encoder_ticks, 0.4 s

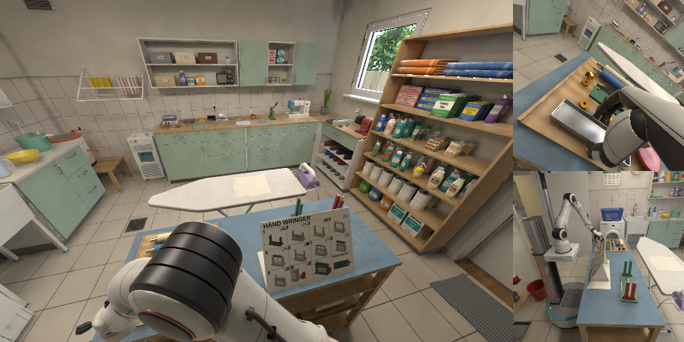R joints -64 30 115 -77 43 108, 401 453 31, 0 0 -100, 100 0 0, 51, tips 22 31 176, 34 104 178, 9 104 178, -14 57 87, -30 57 78. Torso joints 587. Base. Camera 28 140 816, 83 -18 -53, -21 -98 0
1316,2386,3357,1177,2533,3280,51,22,31,176,34,104,178,9,104,178,-14,57,87,-30,57,78,587,0,0,2048

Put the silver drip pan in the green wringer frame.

1318,2377,3358,1186,2535,3265,36,22,45,174,33,95,177,9,97,176,-14,58,82,-30,58,74,587,0,0,2048
